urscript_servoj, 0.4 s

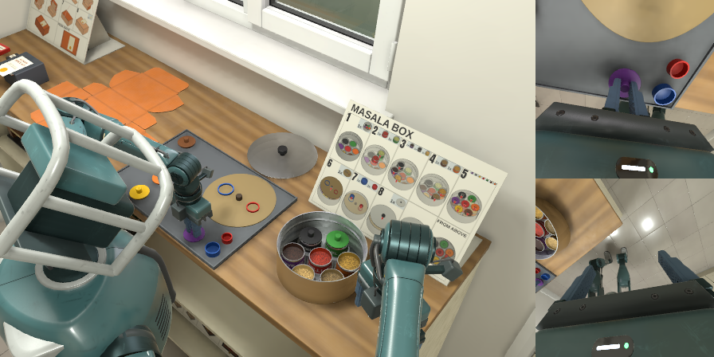R joints 115 49 -92 98 -71 105 -129, 442 -238 290, 0 0 -100, 0 -100 0, 110. L joints 57 84 -75 135 75 -79 74, 294 315 29, 0 -1 -100, 37 -93 1, 15. Torso joints 397. Base. Camera 86 -553 1035, 31 65 -69, 90 -43 0
servoj([2.0120, 0.8603, -1.5988, 1.7159, -1.2343, 1.8281, -2.2449]) # right
rq_move(0) # right
servoj([0.9881, 1.4654, -1.3138, 2.3486, 1.3046, -1.3786, 1.2834]) # left
rq_move(219) # left
set_torso([0.397])
set_base([0.000, 0.000, 0.0000])

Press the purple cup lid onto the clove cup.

servoj([1.0130, 1.4655, -1.2873, 2.3579, 1.3423, -1.4146, 1.2818]) # left
rq_move(255) # left
